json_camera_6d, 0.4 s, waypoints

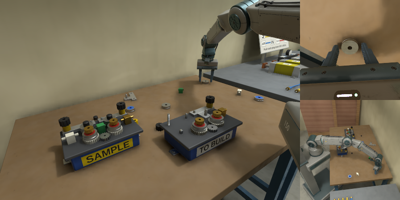R 337 -123 1024, 8 86 51, -96 -6 25, 53. Base. Camera 359, -5 -91 -42
{"arm": {"position": [0.337, -0.123, 1.024], "rotation": [-0.251, 0.510, -0.823, -0.965, -0.065, 0.254], "gripper": 0.053}, "base": [0.000, 0.000, 0.000]}

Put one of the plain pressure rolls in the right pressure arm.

{"arm": {"position": [0.338, -0.117, 1.027], "rotation": [-0.251, 0.510, -0.823, -0.965, -0.065, 0.255], "gripper": 0.053}, "base": [0.000, 0.000, 0.000]}
